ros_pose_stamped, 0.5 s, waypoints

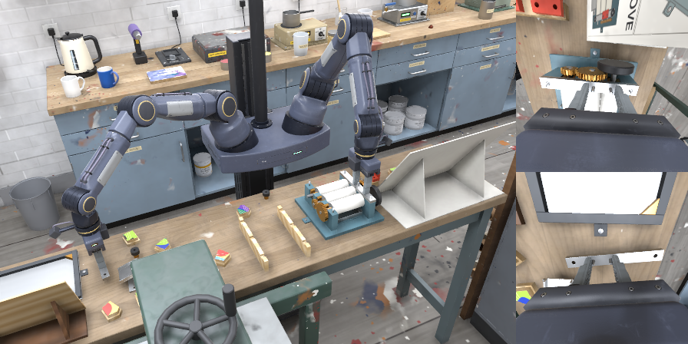R 384 -704 32, 0 0 -100, -99 -11 0, 38. L 484 139 100, 0 -1 -100, 100 1 0, 48. Base. Camera 1437 -579 964, -77 29 -57, 38 92 -5
right_pose: {position: {x: 0.3844, y: -0.7038, z: 0.0320}, orientation: {x: 0.745, y: -0.667, z: -0.001, w: 0.002}}
right_gripper: {position: 0.0376}
left_pose: {position: {x: 0.4843, y: 0.1385, z: 0.1005}, orientation: {x: 0.704, y: 0.710, z: -0.003, w: 0.000}}
left_gripper: {position: 0.0484}
base: {forward: 0.0000, left: 0.0000, turn_left: 0.000}

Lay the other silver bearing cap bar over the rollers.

right_pose: {position: {x: 0.3850, y: -0.7038, z: 0.0538}, orientation: {x: 0.745, y: -0.667, z: -0.002, w: 0.003}}
right_gripper: {position: 0.0006}
left_pose: {position: {x: 0.4797, y: 0.1398, z: 0.1168}, orientation: {x: 0.707, y: 0.707, z: -0.003, w: -0.001}}
left_gripper: {position: 0.0384}
base: {forward: 0.0002, left: 0.0001, turn_left: 0.000}
